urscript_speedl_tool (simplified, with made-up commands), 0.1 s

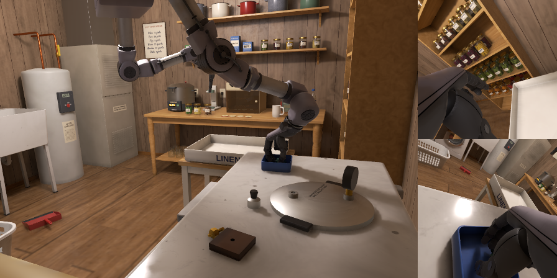R 227 331 998, 1 100 1, -54 0 84, 28, tips 15 25 124, 22 68 125, 5 69 125, -11 40 65, -27 38 59. L 58 105 1519, 20 98 9, -97 21 -15, 96, tips 15 12 123, 26 -105 124, 5 -106 125, -16 -106 122, -40 -102 103. Base. Camera 1210, -1 24 97, 100 3 0

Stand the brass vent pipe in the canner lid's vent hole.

right: speedl(in_tool([0.000, 0.000, -0.060, 0.00, 0.00, 0.00]), a=5)
right: rq_move(179)
right: set_thumb([0.000, 0.000, 0.000])
right: set_index([0.000, 0.000, 0.000])
right: set_middle([0.000, 0.000, 0.000])
right: set_ring([0.000, 0.000, 0.000])
right: set_little([0.000, 0.000, 0.000])
left: speedl(in_tool([0.000, 0.000, 0.000, 0.00, 0.00, 0.00]), a=5)
left: rq_move(0)
left: set_thumb([0.000, 0.000, 0.000])
left: set_index([0.000, 0.000, 0.000])
left: set_middle([0.000, 0.000, 0.000])
left: set_ring([0.000, 0.000, 0.000])
left: set_little([0.000, 0.000, 0.000])
set_base([0.000, 0.000, 0.00])
